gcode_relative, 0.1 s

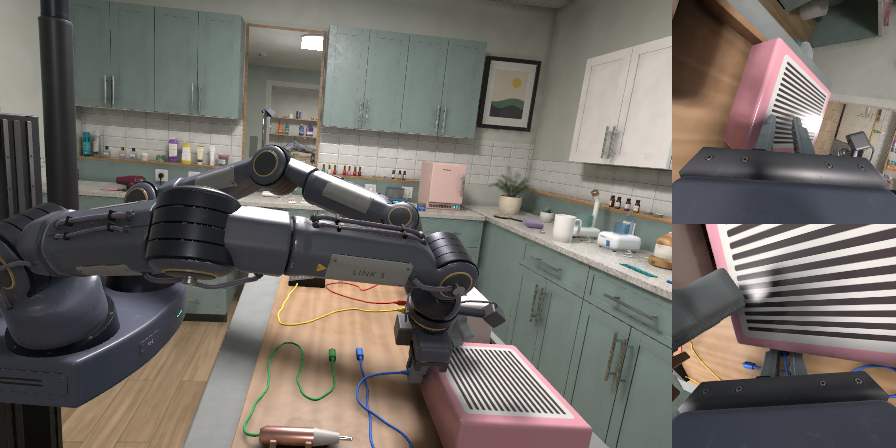R 653 -185 900, -1 41 -91, 4 -91 -41, 12. L 725 -162 955, 41 -59 -69, 26 -65 71, 23. Base. Camera 507 -807 1249, 0 98 -19, 100 1 8

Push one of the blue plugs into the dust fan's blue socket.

T1 G91 G1 X0.0 Y0.0 Z0.0 A0.0 B0.0 C0.0 S26.2
T2 G91 G1 X0.0 Y0.0 Z0.0 A0.0 B0.0 C0.0 S23.6
M100 (base) -0.3 0.0 0.0
